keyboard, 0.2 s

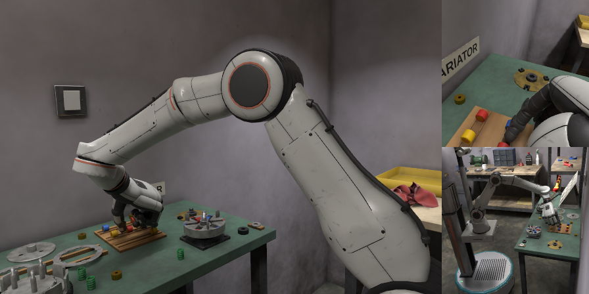R -264 337 861, -30 90 31, 74 1 68, 7, tips 30 45 177, 30 87 177, 9 62 105, -14 56 94, -30 54 88. Camera 370, 0 14 99, 100 3 0

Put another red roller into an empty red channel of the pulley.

> a1 f3 w2
